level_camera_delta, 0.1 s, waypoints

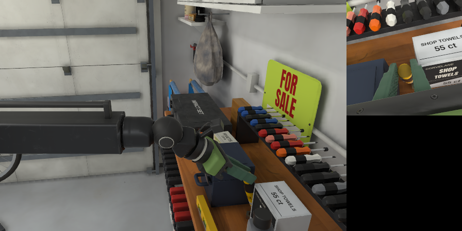R 192 424 575, 81 56 14, 17 0 -99, 24. Camera 565, 0 40 91, 100 1 0

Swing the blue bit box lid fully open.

R477500495500496500476
